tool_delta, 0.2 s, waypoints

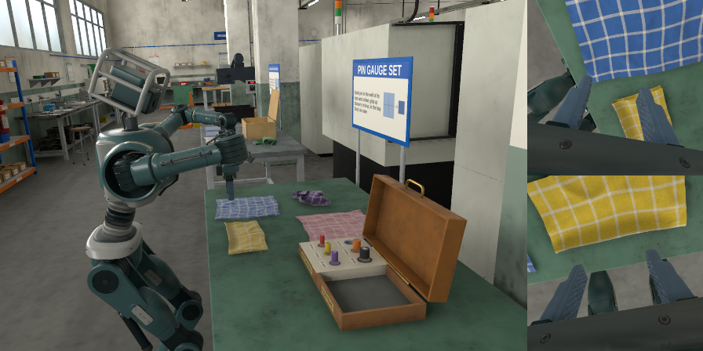R -145 456 1462, 0 100 0, 17 0 -99, 66. L -162 426 1734, -1 100 1, 93 1 -36, 50. Base. Camera 634, -1 26 97, 100 5 0

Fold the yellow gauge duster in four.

R514500538500500500484 L500500500500500499500 B500499500
